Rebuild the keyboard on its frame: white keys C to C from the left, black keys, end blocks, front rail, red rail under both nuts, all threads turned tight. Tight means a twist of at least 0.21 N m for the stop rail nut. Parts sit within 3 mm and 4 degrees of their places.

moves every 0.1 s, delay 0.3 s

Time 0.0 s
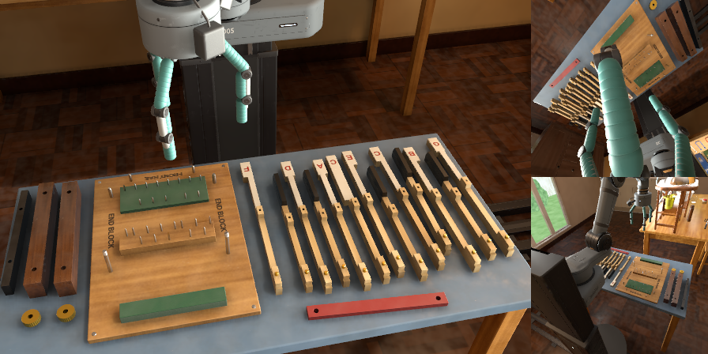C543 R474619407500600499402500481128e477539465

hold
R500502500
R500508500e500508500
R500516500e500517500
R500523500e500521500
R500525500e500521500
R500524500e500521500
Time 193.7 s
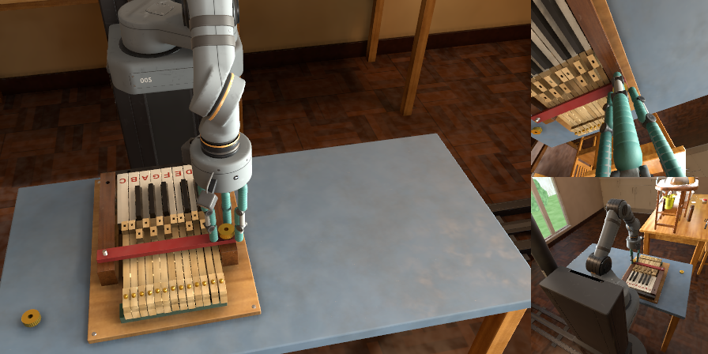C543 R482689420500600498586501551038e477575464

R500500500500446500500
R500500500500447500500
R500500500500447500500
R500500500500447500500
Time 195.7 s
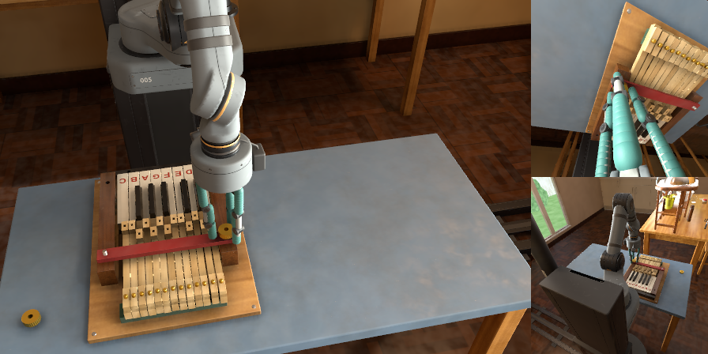C543 R482689420499600498483498401038e472570457

R500500501501448500500
R500500500500457500500
R500500500500468500500
R500500500500483500500
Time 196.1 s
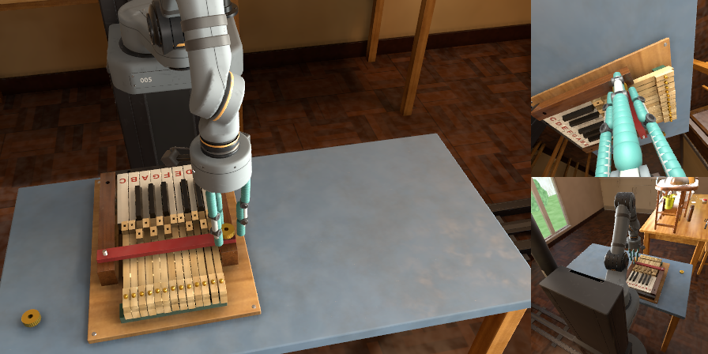C543 R482689420500600498561499420038e470569455

R500500500500495500500
hold
R500500500500500500480
hold
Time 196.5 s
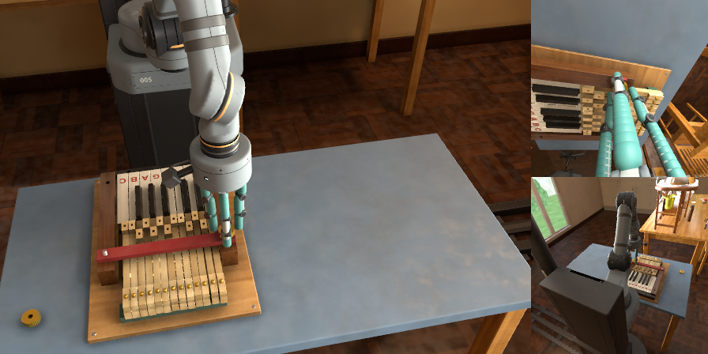C543 R482689420500600499591499459038e469569454

hold
hold
hold
hold
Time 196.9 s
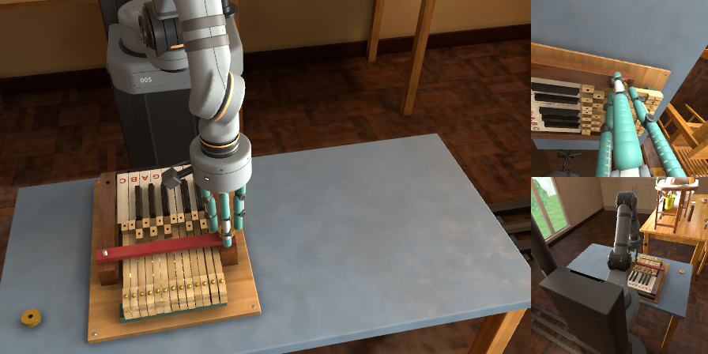C543 R482689420500600499591499459037e469569454

hold
hold
R500500500500512500500
R500500500500526500500
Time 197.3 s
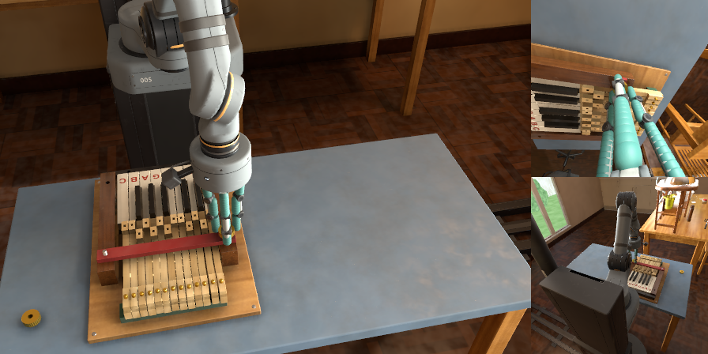C543 R482689420500600499591499459028e469569454

R500500500500539500500
R500500500500547500500e506501504
R500500500500552499500
R500500500500553499500
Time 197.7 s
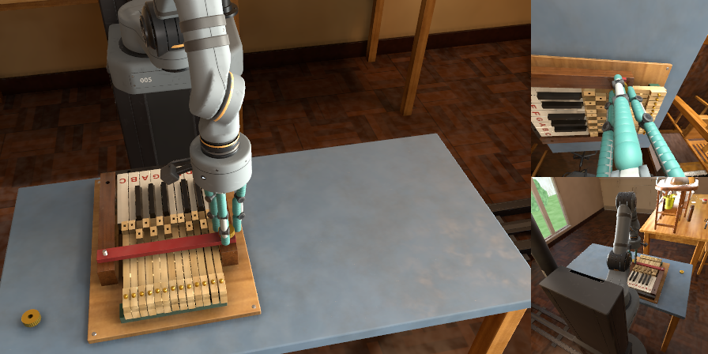C543 R482689420500600499582499442028e469569455

R500500500500552500500
R500500500500552500500
R500500500500552499500
R500500500499553499500
